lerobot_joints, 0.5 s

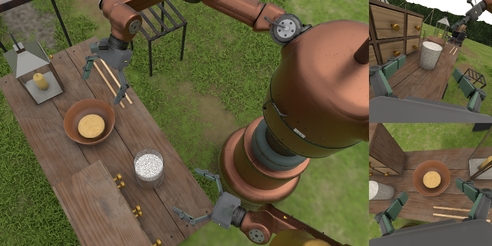R joints 60 82 -38 79 -88 66 -6, 722 -438 186, 57 17 -80, 29 -96 0, 138. L joints 57 59 -68 113 35 -4 -145, 654 -9 103, 43 -88 -22, -90 -44 0, 138. Torso joints 331. Camera 847 138 1121, -29 -31 -91, -82 56 7
{"right_j1.pos": 60.1, "right_j2.pos": 81.7, "right_j3.pos": -37.7, "right_j4.pos": 78.9, "right_j5.pos": -87.7, "right_j6.pos": 66.3, "right_j7.pos": -5.9, "right_grip.pos": 100, "left_j1.pos": 57.4, "left_j2.pos": 58.6, "left_j3.pos": -68.1, "left_j4.pos": 113.2, "left_j5.pos": 34.8, "left_j6.pos": -3.7, "left_j7.pos": -145.1, "left_grip.pos": 100, "t1.pos": 330.9}

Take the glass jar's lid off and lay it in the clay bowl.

{"done": true}
